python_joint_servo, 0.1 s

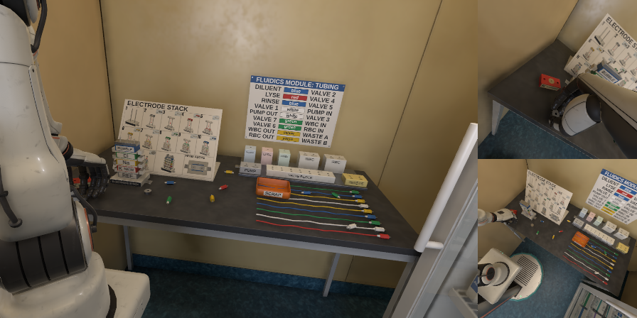R joints -39 -4 141 -70 29 86, 446 228 22, 0 1 -100, 100 0 0, 15, tips 22 49 176, 30 85 178, 6 85 178, -18 80 173, -40 82 155. Torso joints 463. Base. Camera -233 -302 500, 92 4 -39, 8 -99 9
arm.servo_j([-0.677, -0.063, 2.459, -1.214, 0.500, 1.494])
arm.gripper.move(0.015)
arm.move_thumb(0.022, 0.049, 0.176)
arm.move_index(0.030, 0.085, 0.178)
arm.move_middle(0.006, 0.085, 0.178)
arm.move_ring(-0.018, 0.080, 0.173)
arm.move_little(-0.040, 0.082, 0.155)
torso.move(0.463)
base.move(0.000, 0.000, 0.000)

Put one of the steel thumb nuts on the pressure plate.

arm.servo_j([-0.675, -0.065, 2.457, -1.207, 0.501, 1.484])
arm.gripper.move(0.000)
arm.move_thumb(0.022, 0.057, 0.174)
arm.move_index(0.029, 0.079, 0.176)
arm.move_middle(0.006, 0.080, 0.176)
